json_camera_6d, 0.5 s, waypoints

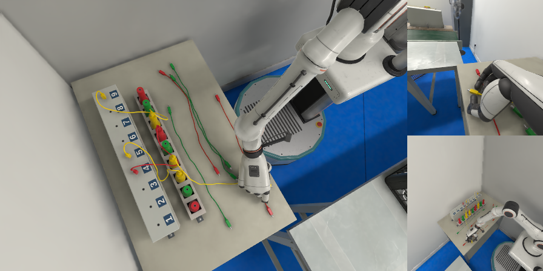R 244 190 893, 38 36 85, -13 93 -33, 8, tips 25 46 154, 25 88 157, 9 61 105, -14 57 94, -31 55 84. Base. Camera 891, 7 -31 -95
{"arm": {"position": [0.244, 0.190, 0.893], "rotation": [0.916, -0.016, -0.401, -0.130, 0.934, -0.334], "gripper": 0.008, "thumb": [0.025, 0.046, 0.154], "index": [0.025, 0.088, 0.157], "middle": [0.009, 0.061, 0.105], "ring": [-0.014, 0.057, 0.094], "little": [-0.031, 0.055, 0.084]}, "base": [0.000, 0.000, 0.000]}

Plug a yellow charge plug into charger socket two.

{"arm": {"position": [0.243, 0.192, 0.898], "rotation": [0.917, -0.016, -0.399, -0.130, 0.933, -0.336], "gripper": 0.002, "thumb": [0.025, 0.050, 0.155], "index": [0.026, 0.083, 0.157], "middle": [0.009, 0.061, 0.105], "ring": [-0.014, 0.057, 0.094], "little": [-0.030, 0.055, 0.084]}, "base": [0.000, 0.000, 0.000]}
